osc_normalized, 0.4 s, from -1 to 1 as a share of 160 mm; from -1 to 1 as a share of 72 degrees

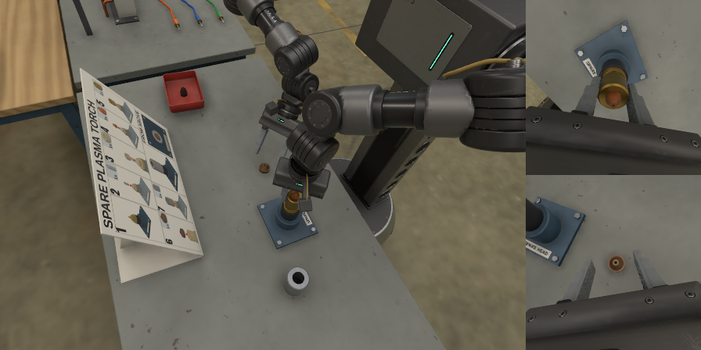R 520 -12 908, 56 31 -77, 48 -88 0, 58. L 556 159 964, 0 0 -100, 68 -73 0, 38. Camera 849 408 1629, -33 -43 -84, -86 50 8

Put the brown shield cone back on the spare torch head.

[0.000, -0.001, 0.000, 0.000, 0.000, 0.000, -0.05, -0.002, 0.000, -0.001, -0.001, 0.000, -0.177, 0.04]
